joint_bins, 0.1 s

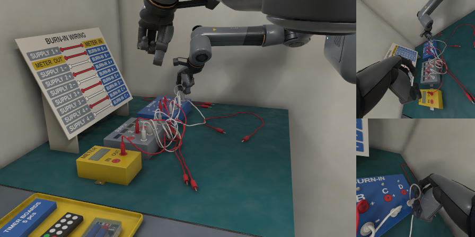R joints 21 61 -24 94 -156 80 -98, 571 -406 80, 7 -3 -100, 54 -84 7, 0, tips 15 36 107, 24 51 101, 6 44 64, -13 41 57. L joints 51 79 -46 136 77 -51 8, 498 101 294, 17 -1 -98, -48 87 -9, 7, tips 17 -30 108, 25 -63 109, 6 -44 75, -13 -40 66. Torso joints 702. Base. Camera 252 762 424, 26 -90 -35, -96 -28 0

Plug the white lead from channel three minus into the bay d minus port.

128 128 128 128 128 128 128 1 127 127 128 128 128 128 128 128 128 128 129 127 128 128 128 128 128 128 128 20 128 128 128 128 128 128 128 128 128 128 128 128 128 128 128 128
